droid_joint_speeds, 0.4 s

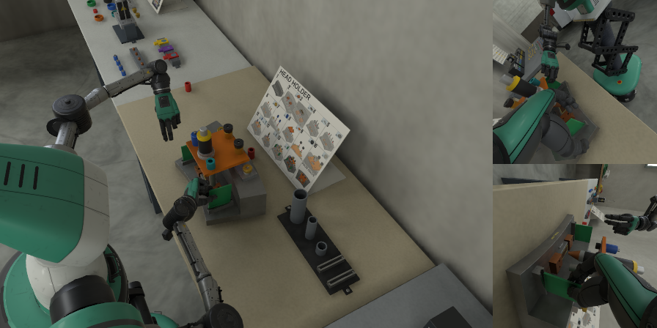R joints 60 4 -84 98 1 -56 -8, 459 227 115, 84 3 -54, -2 100 2, 0, tips 15 39 124, 24 54 126, 6 54 125, -10 43 56, -22 42 51. L joints 97 76 -92 58 -56 105 66, 418 526 173, 0 1 -100, 18 98 1, 60, tips 15 -9 124, 24 -85 125, 6 -84 125, -10 -40 66, -21 -39 59. Torso joints 242. Base. Camera 184 -558 1168, 31 60 -74, 89 -46 -1

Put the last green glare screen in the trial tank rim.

[-0.01, 0.00, -0.01, -0.05, -0.03, 0.04, 0.00, 0.99, 0.000, 0.000, 0.000, 0.000, 0.000, 0.000, 0.000, 0.000, 0.000, 0.000, 0.000, 0.000, 0.000, 0.000, 0.000, 0.00, 0.00, 0.00, 0.00, 0.00, 0.00, 0.00, 0.38, 0.000, 0.000, 0.000, 0.000, 0.000, 0.000, 0.000, 0.000, 0.000, 0.000, 0.000, 0.000, 0.000, 0.000, 0.000, 0.000, 0.000, 0.000, 0.000]
